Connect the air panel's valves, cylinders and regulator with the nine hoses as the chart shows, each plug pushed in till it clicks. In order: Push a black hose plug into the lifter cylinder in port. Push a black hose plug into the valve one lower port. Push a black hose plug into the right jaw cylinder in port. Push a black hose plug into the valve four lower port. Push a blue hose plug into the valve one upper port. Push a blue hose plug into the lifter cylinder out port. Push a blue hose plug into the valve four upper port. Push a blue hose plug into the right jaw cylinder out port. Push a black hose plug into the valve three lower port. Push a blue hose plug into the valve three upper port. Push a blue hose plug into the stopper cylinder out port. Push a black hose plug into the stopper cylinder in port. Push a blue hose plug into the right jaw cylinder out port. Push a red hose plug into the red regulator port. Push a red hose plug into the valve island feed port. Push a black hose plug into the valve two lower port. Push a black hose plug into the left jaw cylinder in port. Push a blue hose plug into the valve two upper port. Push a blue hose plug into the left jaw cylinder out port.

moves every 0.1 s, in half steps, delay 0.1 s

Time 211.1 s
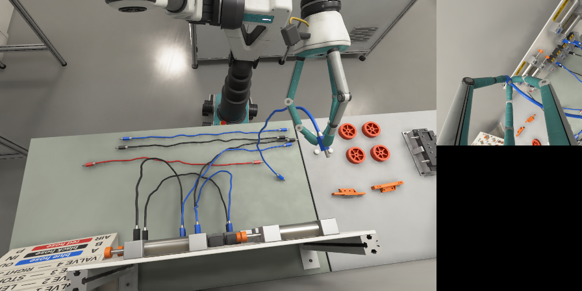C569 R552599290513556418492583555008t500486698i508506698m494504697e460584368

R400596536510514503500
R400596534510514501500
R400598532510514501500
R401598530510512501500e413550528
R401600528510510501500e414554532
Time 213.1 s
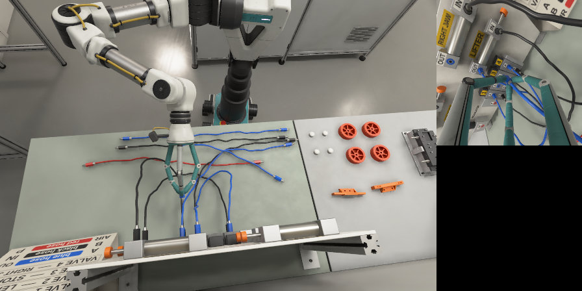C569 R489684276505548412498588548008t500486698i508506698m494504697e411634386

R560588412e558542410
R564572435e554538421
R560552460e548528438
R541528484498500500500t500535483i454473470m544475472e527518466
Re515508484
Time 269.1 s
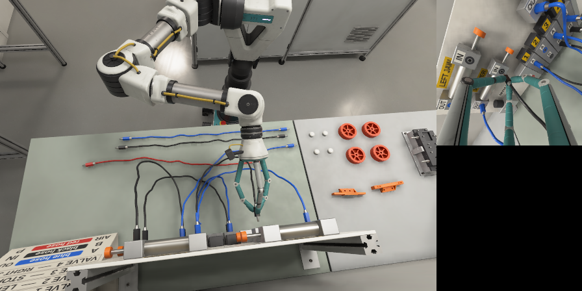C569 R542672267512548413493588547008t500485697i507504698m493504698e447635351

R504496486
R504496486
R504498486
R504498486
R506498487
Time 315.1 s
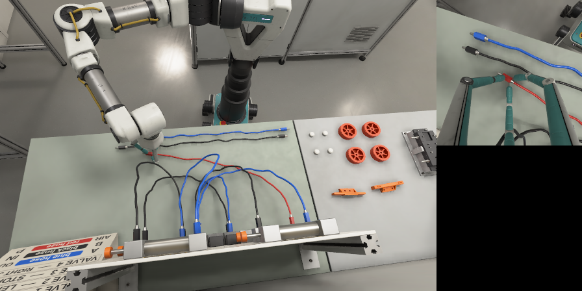C569 R451722325482598501598518493024t500483698i516509699m484510699e408636391

R493512503501500506500
R496514501502500514500
R500514502502500516500t500495503
R500514502502500514500t500494503
Rt500493503
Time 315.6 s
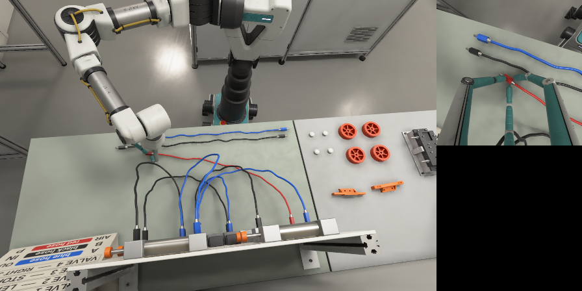C569 R450723325474597502596526493025t500480700i516509699m484510699e410636388

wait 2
Rt500499501
hold
R499508504500500500500i499499500
R500510502501500508500t500501500i496498501m503498501
R502512502501500520500i496498500e521492467
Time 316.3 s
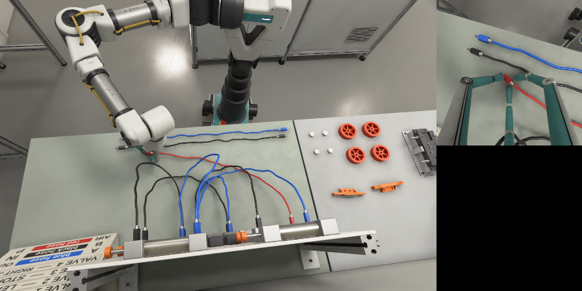C569 R450723325472596502596528493025t500480700i515509699m484510699e411636387

R502514502502500529500i496497500m504497500e534488450
R504516503503500535500i495497500m505497500
R502516502503500537500m505497500
R502518502503500537500i501501500m504498500
R502518502503500535500t500506498i494498498m506498498
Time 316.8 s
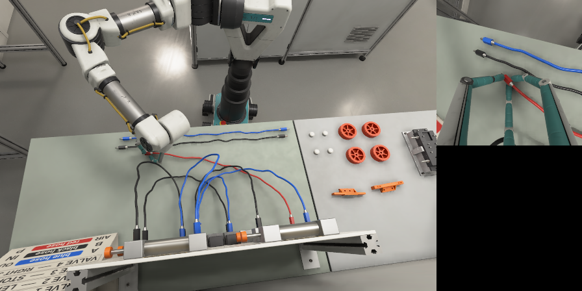C569 R450724325453588503588547493016t500480700i510504699m490504699e419633375

R502518502504500531500t500522492i476488489m524489489
R499516504503500523500t500536484i459480477m539481477
R499512504t500541481i453477471m546478471
Rt500539482i454477472
Rt500537483
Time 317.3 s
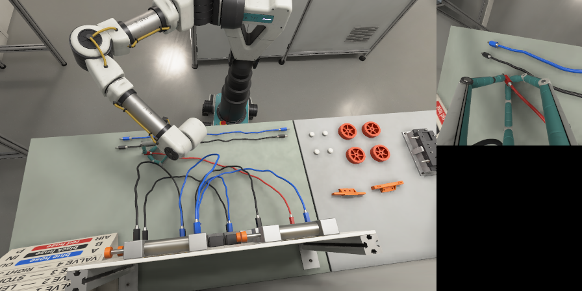C569 R449725325439579504579561494010t500484697i508503697m492502698e425633368

R500506502
R498498502
R498488502
R499476504
R499460504t500534485i454475471m546476470
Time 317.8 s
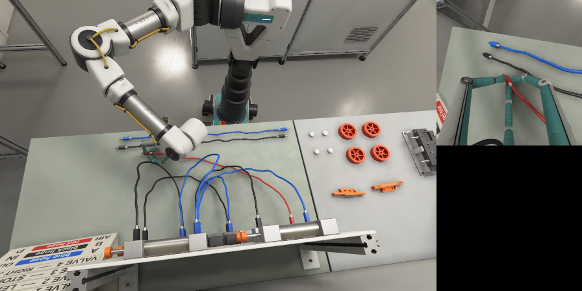C569 R449724325439579504579562494008t500488695i508505698m492504698e425633368

R501444504t500530488i453473469m547475469
R504434503
R504434503
R504448501i452474468m548475468
hold
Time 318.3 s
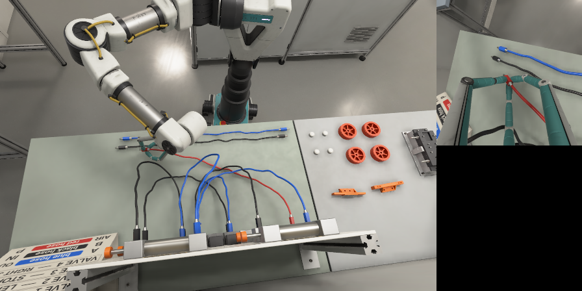C569 R449713325439579504579561494008t500488696i508505698m492504698e423628371

hold
hold
hold
Rt500529488i451475468m549476468
R502498502
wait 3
R516480500500492500500t500529489m549477467
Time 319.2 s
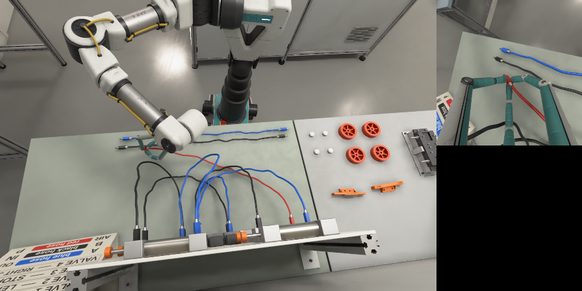C569 R449711325439579504579561494008t500488695i508505698m492504698e424628371

R535462499500484502500e519452495
R561434495500472502500e536426487
R582412492497464504500i450476467m550477467e551404485
R592398491497458504500e552408490
R596394492499456506500e560402493
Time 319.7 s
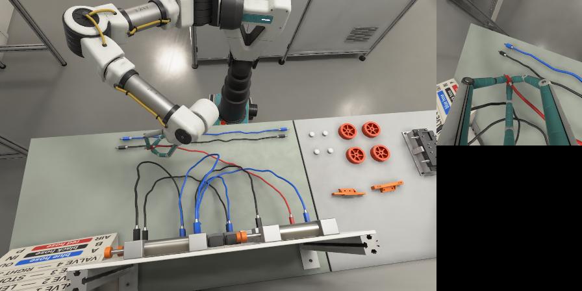C569 R460699323438578492578563508008t500488696i508506698m492505698e431614368

R598392492499456506500t500528489i451476468m549478468e559402501
R598392490499454506500e558410505
R598392490497454506500e553420510
R597392490497454504500e555412522
R597394488497454504500e553416526
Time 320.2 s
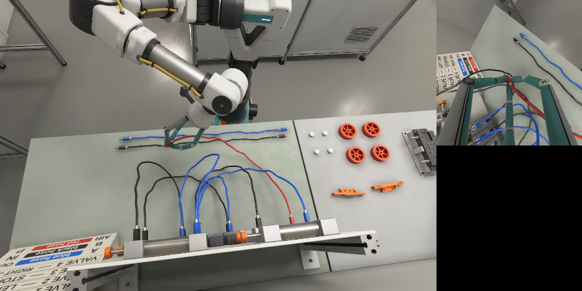C569 R479678319441575472569566531008t500489696i508506698m492505698e443596369

R597394488497454506500t500527489m550478467
R599396488497454506500
R599398484497452506500
R601406477495452507500
R602416469493452509500t500526490i450477468
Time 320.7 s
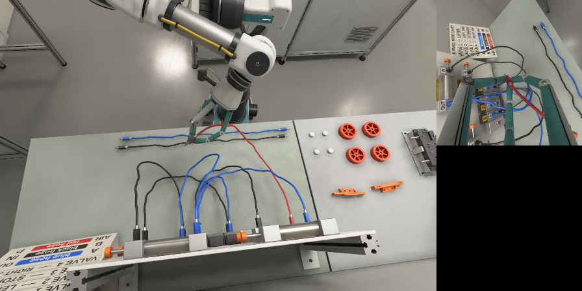C569 R499657314450573452553569549008t500488696i508506698m493505698e453583373

R600438450491452509500e541478498
R597462434489452508500e536490489
R584502424487452508500e523508479
R570540423485452506500e506536462
R557576430483452506500e491554454
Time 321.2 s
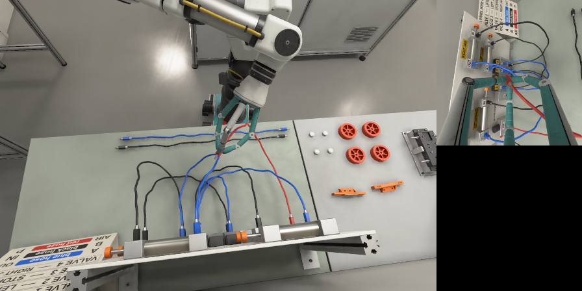C569 R518652300465566433531575558008t500488696i508506698m493505698e461582370

R550602439481452503500t500525491i450477467e483564453
R542618450482454501500e478566456
R539626455482454501500e480570457
R534630459484454502500m551478466e482576457
R532632460484456502500e482580457
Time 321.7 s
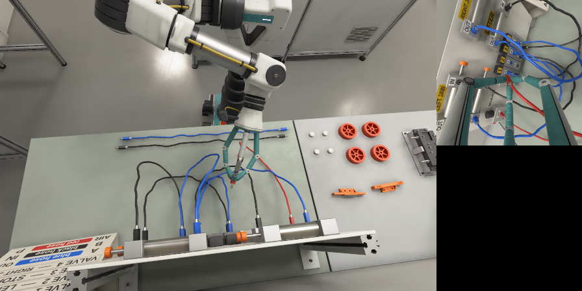C569 R528674287487556418511583555008t500488697i508506698m493505698e459594360

R531632458484456502500e484588457
R529630452484458502500e488592458
R529624440486462502500e490592460
R527610429488470500500t500533484i454473470m545473470e502588462
R523582429492480501500
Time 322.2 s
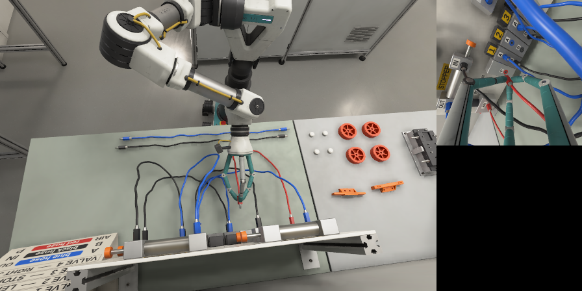C569 R535699276509547412496588547008t500488697i508505698m492505698e457611352

R515552440
R508524459
hold
hold
hold
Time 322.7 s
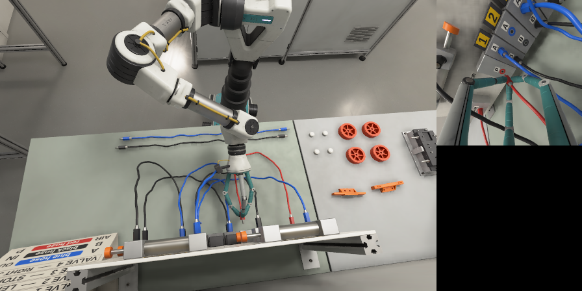C569 R537706268513546412493589545008t500489696i508505698m492505698e459617349

hold
hold
hold
hold
hold
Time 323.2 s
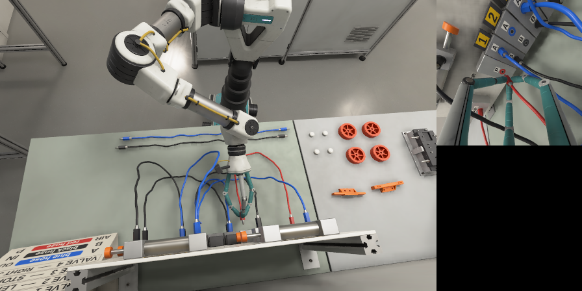C569 R537706267513546412494589545008t500489696i508505698m492505698e459617349

hold
R503498496
R503498492
R504498488
R506498487
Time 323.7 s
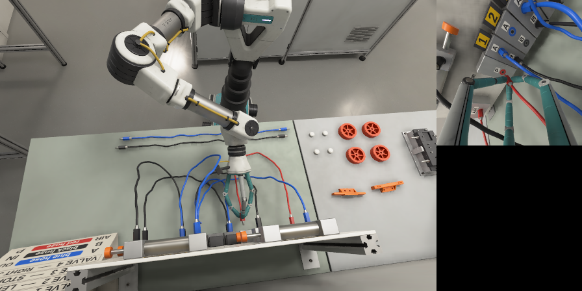C569 R537706266513546412494589545008t500489696i508505698m492505698e459618349

R504498486
R504498486
R504498486
R504498486
R504496486e506496499
